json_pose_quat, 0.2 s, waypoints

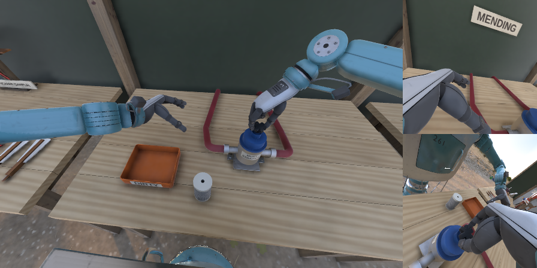R 485 -132 195, 0 1 -100, -34 94 1, 17, tips 16 25 124, 15 69 125, 7 44 68. L 508 109 193, 16 -80 -57, -98 -20 0, 96, tips 15 12 123, 21 -106 124, 4 -106 125. Base. Camera 152 8 522, 65 7 -76, 11 -99 0
{"right": {"position": [0.485, -0.132, 0.195], "rotation": [0.002, 0.170, -0.985, -0.003], "gripper": 0.017, "thumb": [0.016, 0.025, 0.124], "index": [0.015, 0.069, 0.125], "middle": [0.007, 0.044, 0.068]}, "left": {"position": [0.508, 0.109, 0.193], "rotation": [0.291, 0.686, -0.563, 0.359], "gripper": 0.096, "thumb": [0.015, 0.012, 0.123], "index": [0.021, -0.106, 0.124], "middle": [0.004, -0.106, 0.125]}, "base": [0.000, 0.000, 0.000]}

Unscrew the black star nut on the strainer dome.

{"right": {"position": [0.485, -0.132, 0.194], "rotation": [-0.002, 0.408, -0.913, -0.003], "gripper": 0.002, "thumb": [0.015, 0.027, 0.124], "index": [0.016, 0.064, 0.124], "middle": [0.007, 0.044, 0.069]}, "left": {"position": [0.508, 0.109, 0.192]}}
